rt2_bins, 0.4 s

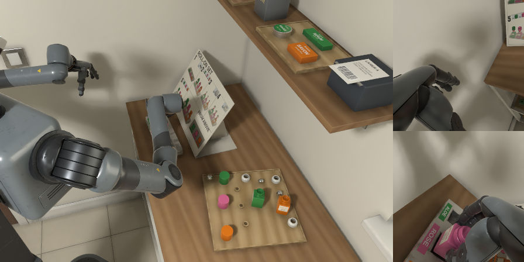R 633 -62 81, 1 0 -100, 64 77 1, 34, tips 17 21 124, 26 71 124, 6 71 124, -14 43 56. L 544 236 237, 1 0 -100, -97 -26 -1, 96, tips 17 13 122, 29 -106 123, 6 -107 125, -18 -107 121. Camera -224 -674 1059, 64 33 -70, 48 -88 2

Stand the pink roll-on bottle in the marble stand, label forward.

0 128 128 110 127 128 129 206 128 128 128 128 128 128 128 128 128 128 128 128 128 128 128 128 128 128 0 128 128 128 128 128 128 128 128 128 128 128 128
